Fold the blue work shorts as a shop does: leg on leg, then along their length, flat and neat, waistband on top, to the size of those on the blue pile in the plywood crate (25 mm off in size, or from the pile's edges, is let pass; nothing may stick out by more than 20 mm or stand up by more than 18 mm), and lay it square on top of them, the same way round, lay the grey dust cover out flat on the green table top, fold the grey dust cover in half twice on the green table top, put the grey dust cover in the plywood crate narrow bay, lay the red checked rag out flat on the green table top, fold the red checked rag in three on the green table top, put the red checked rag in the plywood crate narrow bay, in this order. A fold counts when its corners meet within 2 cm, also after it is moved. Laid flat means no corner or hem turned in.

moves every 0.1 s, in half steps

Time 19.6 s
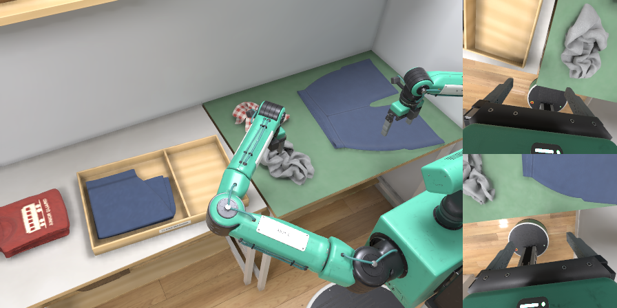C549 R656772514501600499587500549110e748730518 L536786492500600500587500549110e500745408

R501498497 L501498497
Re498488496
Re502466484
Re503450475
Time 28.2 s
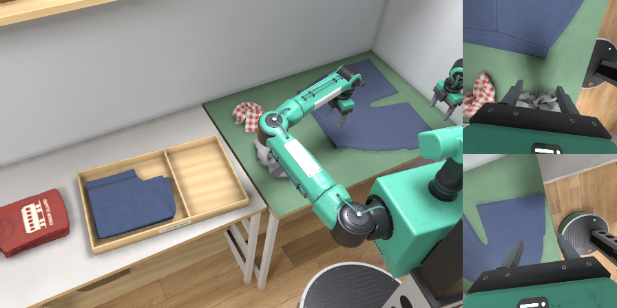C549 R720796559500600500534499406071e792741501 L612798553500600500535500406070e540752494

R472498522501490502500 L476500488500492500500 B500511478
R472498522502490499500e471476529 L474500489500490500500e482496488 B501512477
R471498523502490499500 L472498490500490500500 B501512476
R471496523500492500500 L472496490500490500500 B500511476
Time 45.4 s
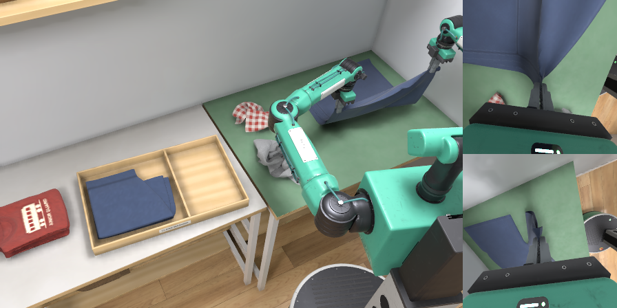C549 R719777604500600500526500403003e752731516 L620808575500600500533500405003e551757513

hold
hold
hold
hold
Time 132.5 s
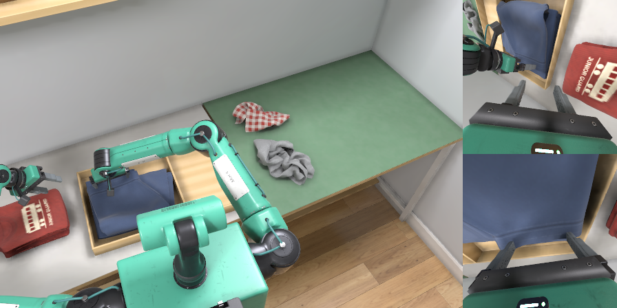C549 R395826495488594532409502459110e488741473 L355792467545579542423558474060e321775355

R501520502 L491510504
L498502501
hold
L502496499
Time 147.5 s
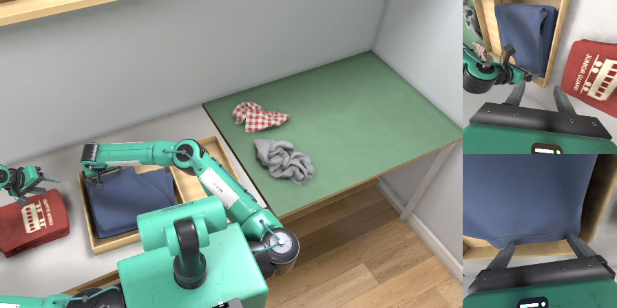C549 R386832507497595532407509463110e475754466 L353793467545579542423558474060e321776355

hold
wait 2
R504488500
R504472500
R504450498
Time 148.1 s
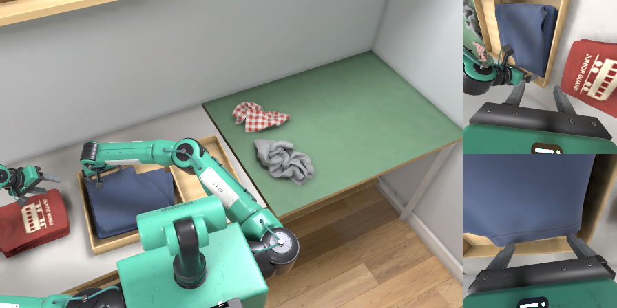C549 R386830507498595532407510464110e475753466 L353794467545579542423558474060e321776355

R504436494501502502500
R508440492499500507500
R510452494496498512500e528464515
R516460496495498515500e539470521
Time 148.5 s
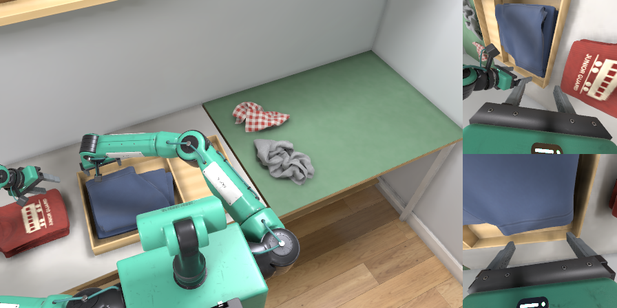C549 R387819506493595531407506464110e479744468 L353793467545579542423558474060e321776355

R521460493495498515500e547472524
R527464493494498516500
R534464494494498518500
R541466494496498517500
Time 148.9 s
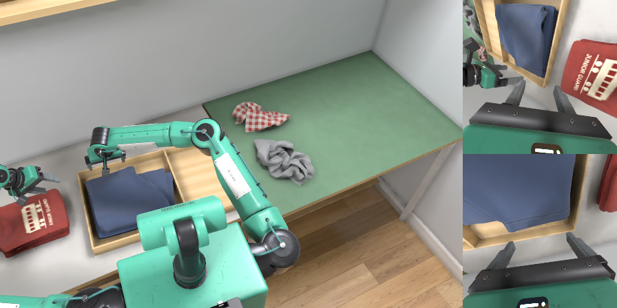C549 R392811505482594528408494462110e491738474 L353793467545579542423558474060e321776355

R549466493495498515500
R555468492495496515500
R560468494494496518500
R567470494494498518500
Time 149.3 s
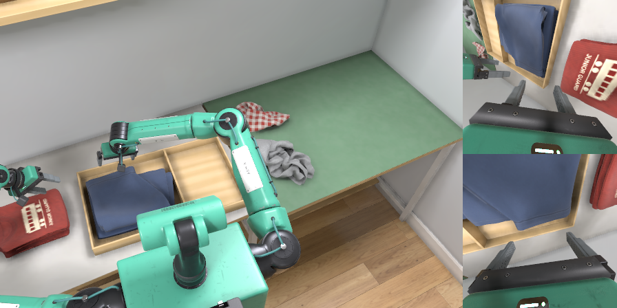C549 R401805504472593525409483461110e509733480 L353793467545579542423558474060e321776355

R573474494494498516500
R579478493495498515500
R585480495495498515500
R591480495495498515500e614500505
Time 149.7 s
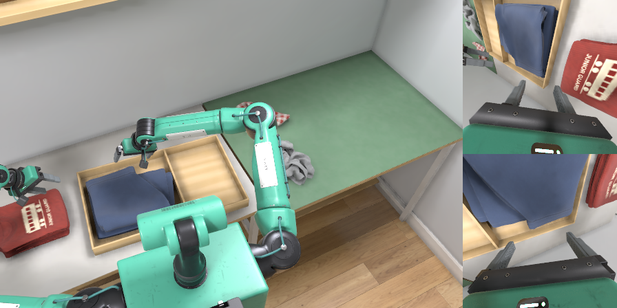C549 R418800503460589521413470461110e532731483 L353793467545579542423558474060e321776355

R595482493495496515500e614504498
R603484492495496515500e624512492
R608488494494498516500e628522486
R602490495495498515500
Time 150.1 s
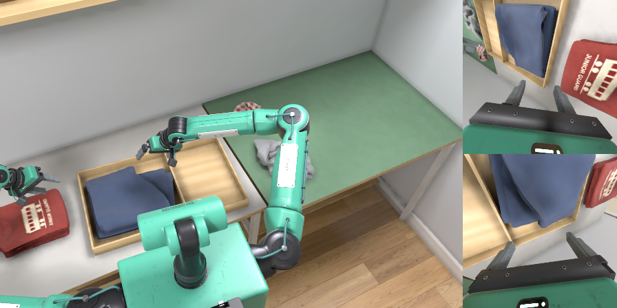C549 R439797502449585517418459460110e557732481 L353793467545579542423558474060e321776355

R591494495496498512500
R571496494497498508500
R550498496496500506500
R527500497
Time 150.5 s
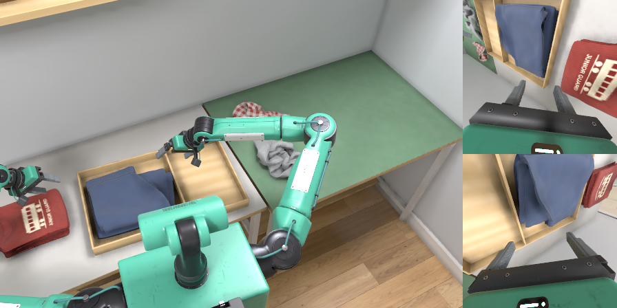C549 R454796501443581515422452460110e576737477 L353793467545579542423558474060e321776355

hold
hold
hold
R494498485500500496500
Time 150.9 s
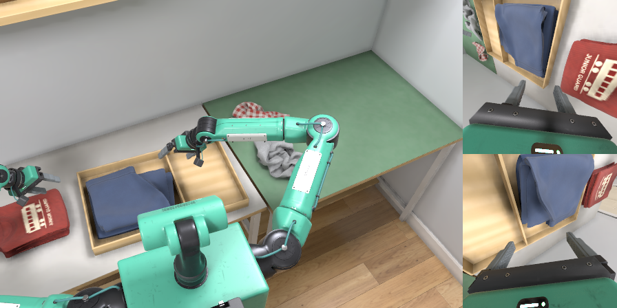C549 R455796501443581514422452461110e577738476 L353793467545579542423558474060e321776355

R485500469501500491500
R470504449501500487500
R463508437499500481500e434462514
R462512434498502479500e419458514
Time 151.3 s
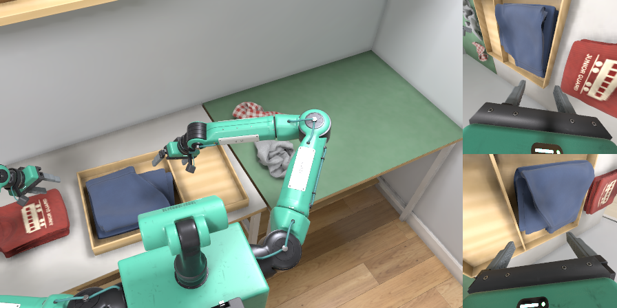C549 R450797492451586514418459461110e568732478 L353793467545579542423558474060e321776355

R464516435500502478500
R469522441500502478500
R470524443498500479500
R474526448498502479500
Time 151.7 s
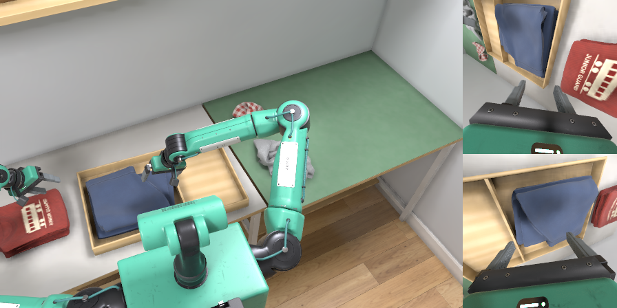C549 R443802480465593514412472462110e551726480 L353793467545579542423558474060e321776355

R475528450498502479500
R479530455500502478500
R480534456500500478500
R484534461498500479500e422496495
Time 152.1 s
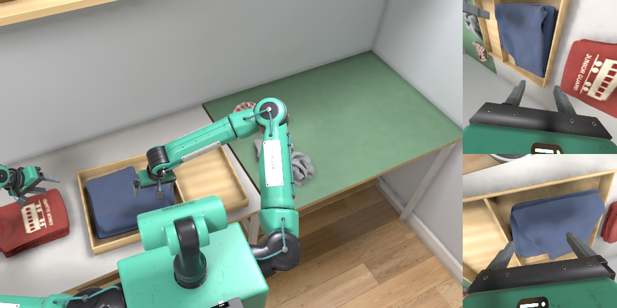C549 R438807471478597514408485463110e534724481 L353793467545579542423558474060e321776355

R487536464498502479500
R489536468499502483500
R490538472500500485500
R493542477
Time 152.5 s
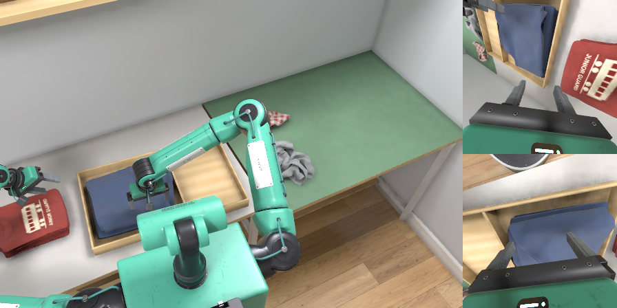C549 R434816463494599513407499464110e520724479 L353793467545579542423558474060e321776355

R493544483
R495536489
R499526492
R500512496
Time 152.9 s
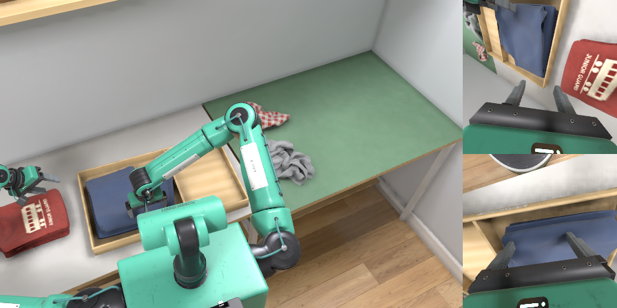C549 R433824461495599513407500464110e515728480 L353793467545579542423558474060e321776355

hold
hold
hold
R502502499
R502506499
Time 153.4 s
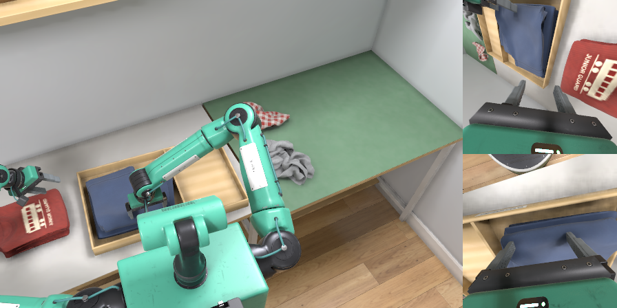C549 R433825461495599513407500464110e515729480 L353793467545579542423558474060e321776355

R504512498
R503514497
R503516497
R502518499
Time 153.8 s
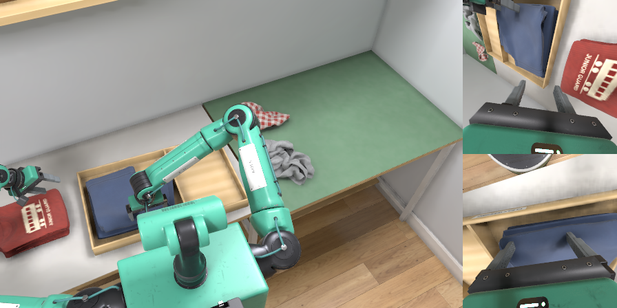C549 R433828461495599513407500464110e514731480 L353793467545579542423558474060e321776355

R502518499
R504518498
R503518497
R503516497
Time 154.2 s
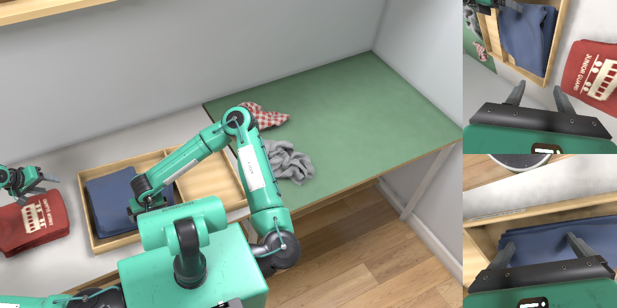C549 R433832460495599513407500464110e513733481 L353793467545579542423558474060e321776355

R502514499
R502514499
hold
R504514498498500501500
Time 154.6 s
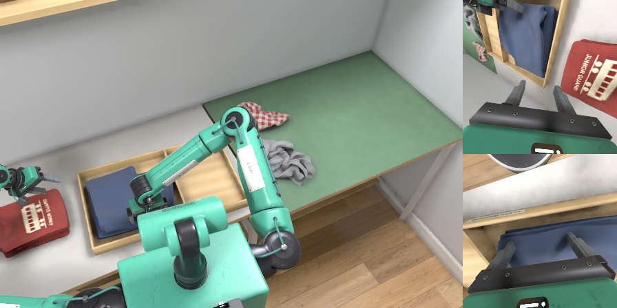C549 R433832460495599514407500464110e512733481 L353793467545579542423558474060e321776355

hold
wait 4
R502506499
R502496499
R503482501e506488498
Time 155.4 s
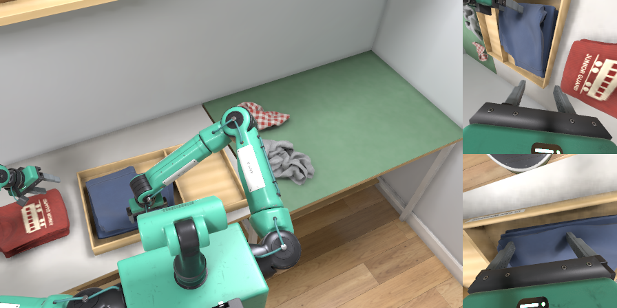C549 R433831460495599513406500465110e512733481 L353794467545579542423558474060e321776355

R503468501
R504458498
R504456498
R502458499
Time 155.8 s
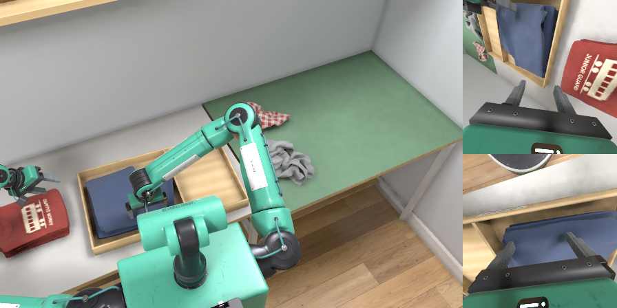C549 R433823461495599513407500464110e515728480 L353793467545579542423558474060e321776355

R500466500
R501474502
R503480501
hold
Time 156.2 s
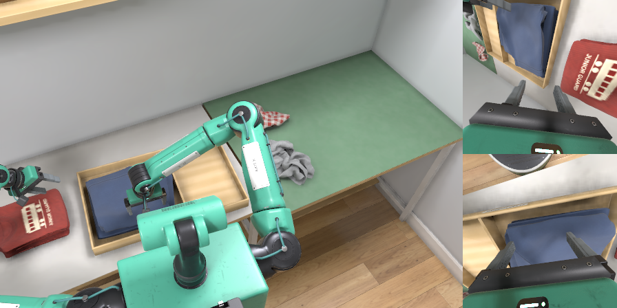C549 R433818461495599513407500464110e516726479 L353793467545579542423558474060e321776355

hold
hold
R479510485
R459520474
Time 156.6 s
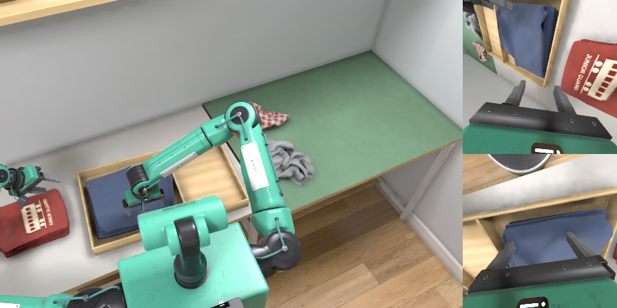C549 R430820459495599513407500464110e515726479 L353793467545579542423558474060e321776355

R465524478
R487520490
R504522498
R506528500
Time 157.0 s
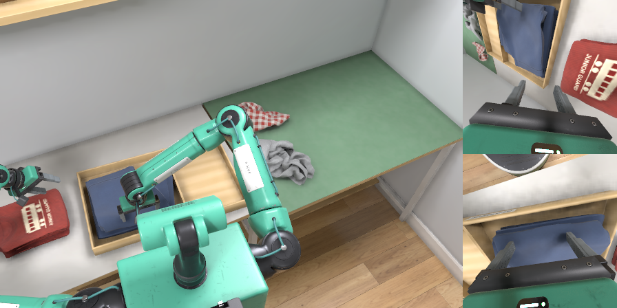C549 R427825457495599513407500464110e509729478 L353793467545579542423558474060e321776355

R502534499
R499534498e486520502
R501532497e487516501
R504526498e489514500
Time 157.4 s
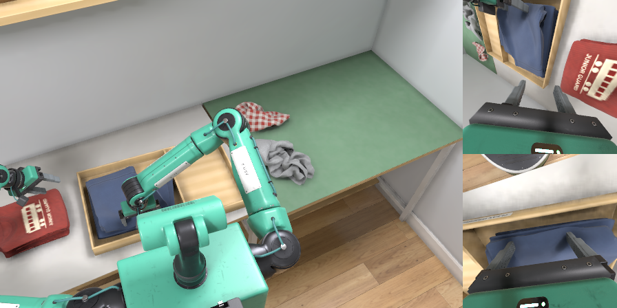C549 R427832457495599513407500464110e506733479 L353793467545579542423558474060e321776355

R502518499
R504516498
R504516500
hold
hold
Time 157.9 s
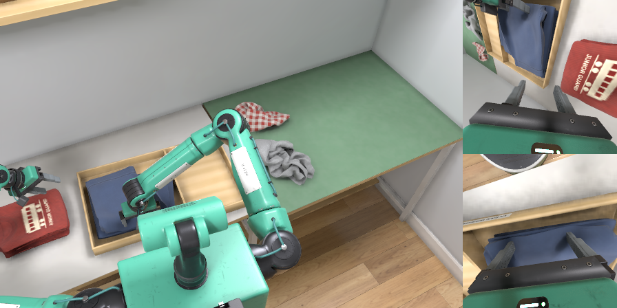C549 R426833457494599514406499465110e506733479 L353793467545579542423558474060e321776355

R504510500
R504490500
R504464500
R504444498
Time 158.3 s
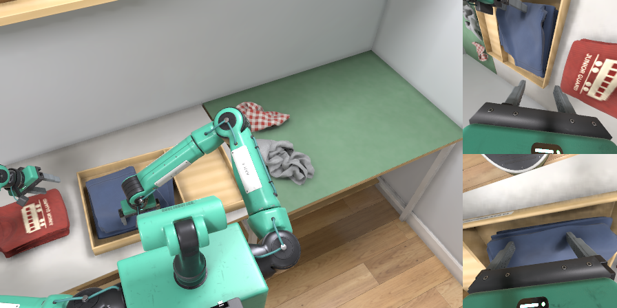C549 R427828458495599513407500464110e507732479 L353794468545579542423558474060e321776356

R501436497
R491458493
R478484489
R473498487
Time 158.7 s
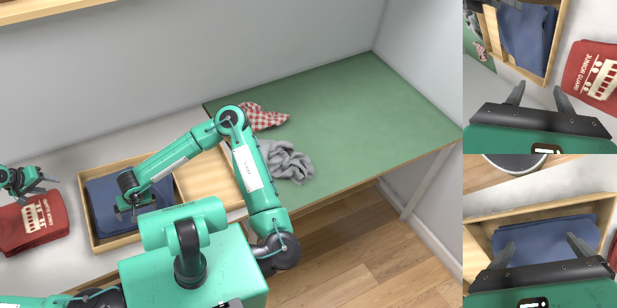C549 R424821456495599513407500464110e507728477 L353793467545579542423558474060e321776355

R471498488
R472498485
R475500487
R485506491
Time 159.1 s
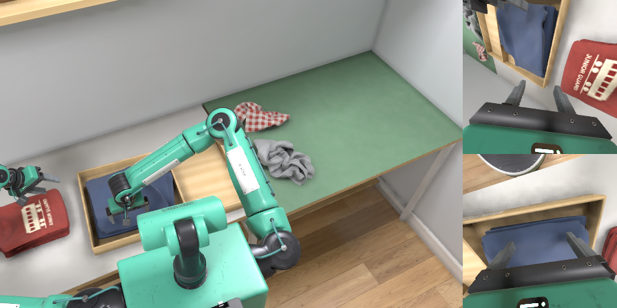C549 R418822454495599513407500464110e501729475 L353793467545579542423558474060e321776355

R495512498
R502522499
R504530498
R502534499
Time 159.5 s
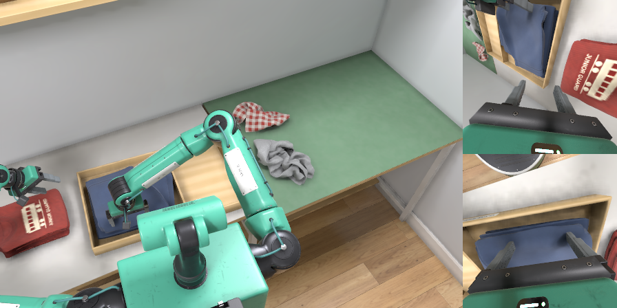C549 R417827454495599513407500464110e499732476 L353793467545579542423558474060e321776355

R502534499
R502530499e487516499
R502524499
R504520498
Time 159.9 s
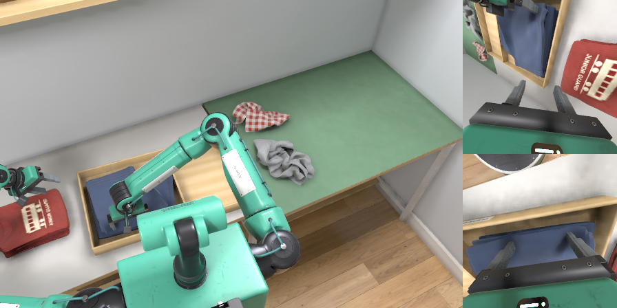C549 R417832454494599513407500464110e497735476 L353793467545579542423558474060e321776355

R504518498
hold
hold
hold
R504510500
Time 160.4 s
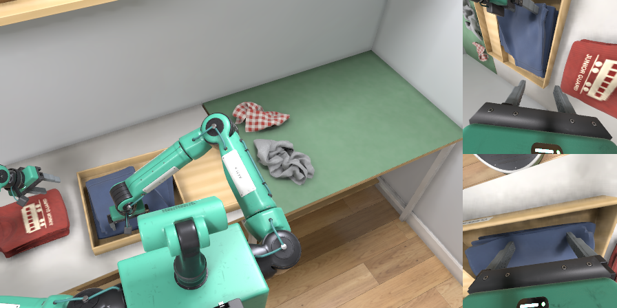C549 R417833454494599514407499464110e497735476 L353793467545579542423558474060e321776356

R504490500
R504464498
R504444498
R501438497
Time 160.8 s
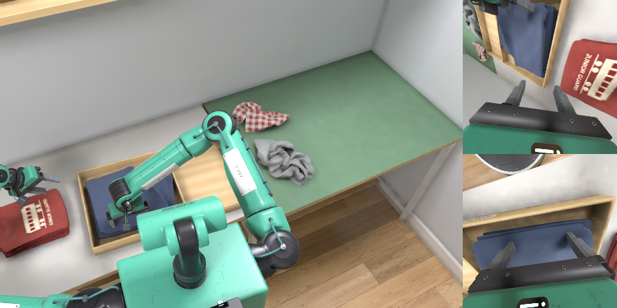C549 R417827454495599513407500464110e499732475 L353794468545579542423558474060e321776355

R493458494
R481482491
R474498489
R473500492
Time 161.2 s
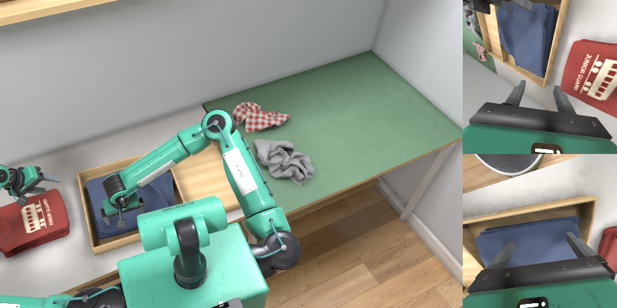C549 R414821452495599513407500464110e497730474 L353793467545579542423558474060e321776355

R475498491
R476498490
R486504493
R497512497
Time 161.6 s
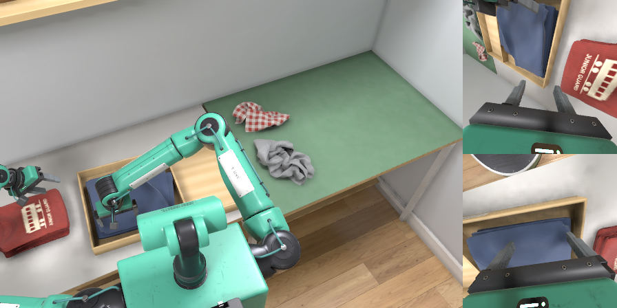C549 R409822451495599513407500464110e492731472 L353793467545579542423558474060e321776355

R502522499
R504530498
R502534499
R502534499
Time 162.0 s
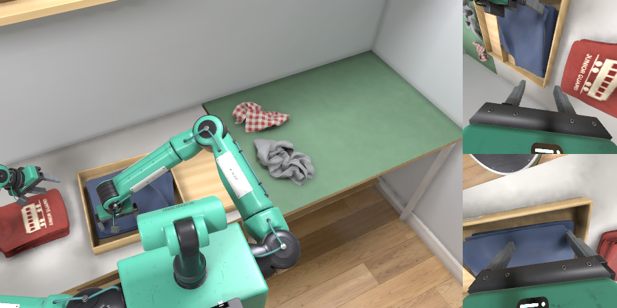C549 R409828451495599513407500464110e491735473 L353793467545579542423558474060e321776355

R502530499
R504526498
R504514498
Re492502497
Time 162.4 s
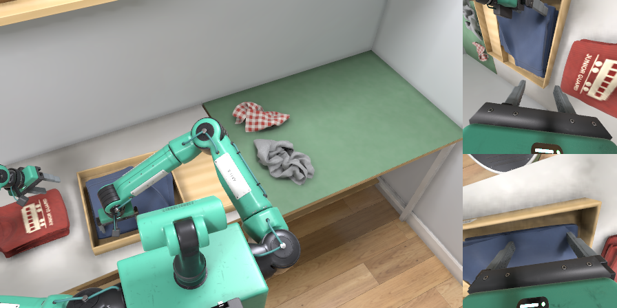C549 R408832451495599513407500464110e490737473 L353793467545579542423558474060e321776355

hold
hold
R504512498
R504516498
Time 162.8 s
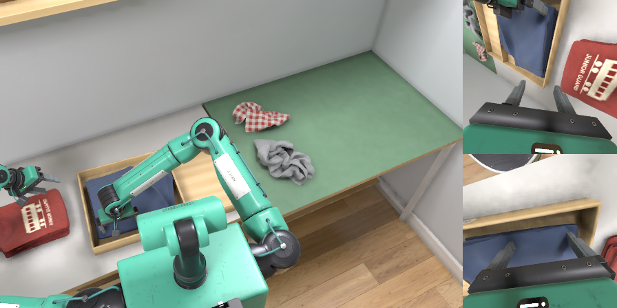C549 R408833451495599514407500464110e489736472 L353793467545579542423558474060e321776355

hold
hold
hold
R504510498
R504490498
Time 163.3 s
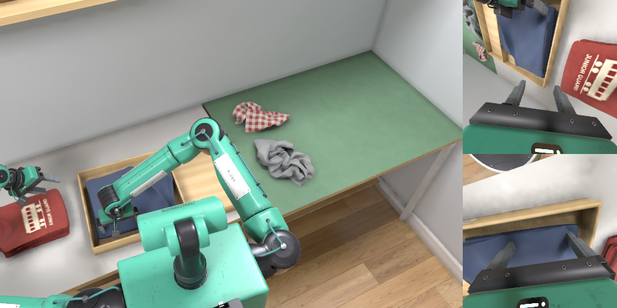C549 R408833451495599514407501464110e489736472 L353793467545579542423558474060e321776356

R504464498
R504442498
R501436502
R493458525
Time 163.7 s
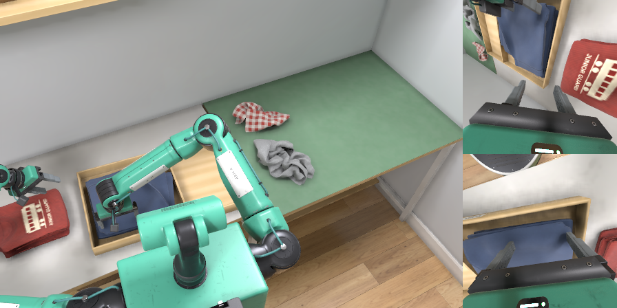C549 R408823451495599513407500464110e492732472 L353793467545579542423558474060e321776355

R485484547
R488504540
R495514515
R500522500
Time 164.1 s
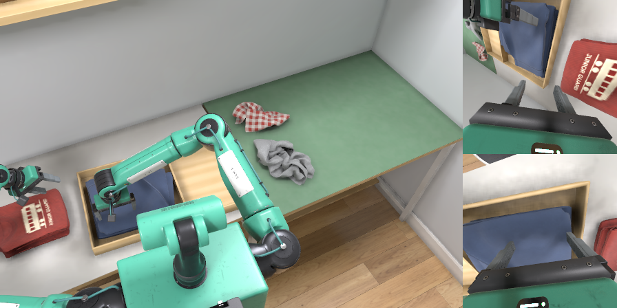C549 R406822458495599513407500464110e492734473 L353794468545579542423558474060e321776355

R503528497
R504534498
R502534499
R502530499
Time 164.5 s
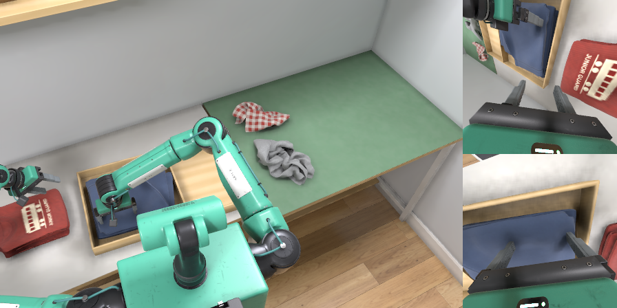C549 R406830458495599513407500464110e491737473 L353793467545579542423558474060e321776355

R501526497
R503520497
R503520497
hold
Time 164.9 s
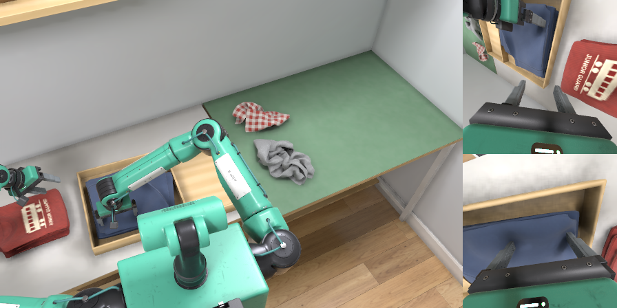C549 R406832458495599514407501464110e490739473 L353793467545579542423558474060e321776355

hold
hold
R502514499
R502492499
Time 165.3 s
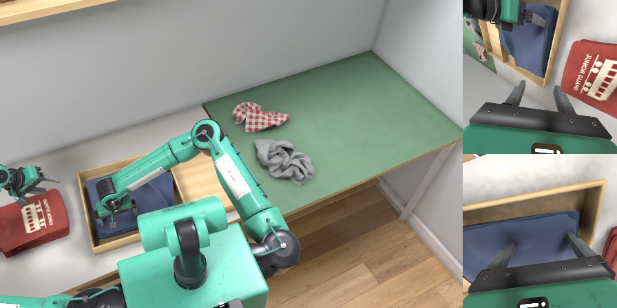C549 R406832458496599514407501464110e489739473 L353793467545579542423558474060e321776356

R501468497
R501446497
R506438498e514464496
R518456501
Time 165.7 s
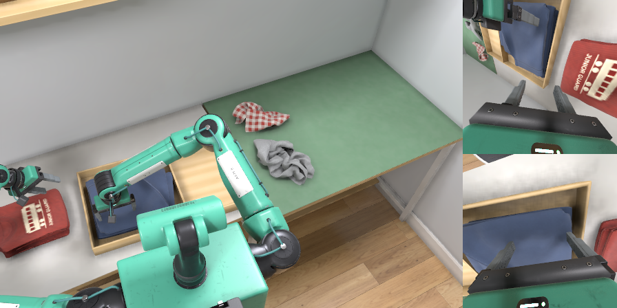C549 R406822458495599513407500464110e492734473 L353793467545579542423558474060e321776355

R532482509
R549498519
R564500523
R573498524
